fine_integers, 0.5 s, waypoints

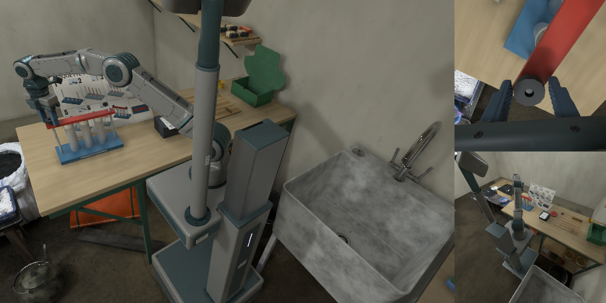R 594 412 194, -1 0 -100, -85 -53 1, 44. Base. Camera -500 478 866, 54 -54 -65, -63 -77 11
59388,41235,19409,27489,-15146,-76,4426,0,0,0

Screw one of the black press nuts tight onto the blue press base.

59368,41186,19398,31234,2977,-18,4426,-2,2,2
